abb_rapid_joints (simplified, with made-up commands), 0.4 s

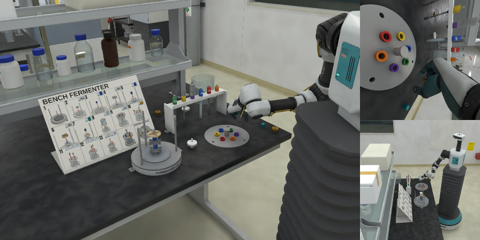R joints -23 28 118 -19 -97 37, 220 -460 58, -47 -37 -80, 73 -67 -12, 18, tips 15 24 124, 15 70 126, 7 43 74, -10 40 66, -21 39 59. Torso joints 448. Base. Camera 567 758 710, -5 -88 -46, -100 7 -4
MoveAbsJ [-23.5,27.8,118.3,-19.3,-96.6,37.1], v10, fine, tool0;
g_MoveTo 17.8;
Set_thumb [14.8,23.6,124.5];
Set_index [14.9,69.7,125.6];
Set_middle [6.5,43.1,73.8];
Set_ring [-9.8,40.1,65.8];
Set_little [-21.5,39.0,59.4];
Set_torso [448.1];
Set_base [0.0,0.0,0.0];

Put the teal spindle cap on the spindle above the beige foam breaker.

MoveAbsJ [-43.0,40.1,127.0,-13.3,-96.1,69.1], v200, fine, tool0;
g_MoveTo 17.7;
Set_thumb [14.6,23.8,124.8];
Set_index [14.8,69.9,125.6];
Set_ring [-9.9,40.0,65.0];
Set_little [-21.1,39.1,58.6];
Set_base [-0.1,0.0,0.0];
